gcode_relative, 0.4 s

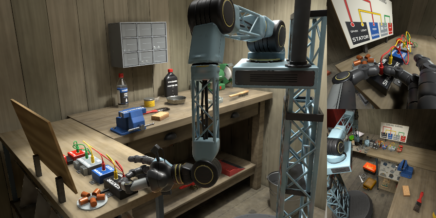R 468 624 53, 98 6 -20, 5 -100 -2, 8, tips 0 -17 157, 30 95 176, 0 14 159, -30 101 175. Base. Camera 32 1384 510, 34 -90 -25, -94 -34 -4

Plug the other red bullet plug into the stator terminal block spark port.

G91 G1 X-28.1 Y-6.1 Z25.8 A0.0 B0.0 C0.0 S31.6
M100 (thumb) 0.0 -12.7 1.9
M100 (index) 0.0 22.8 -13.8
M100 (middle) 0.0 14.5 1.6
M100 (ring) 0.0 15.3 -11.6
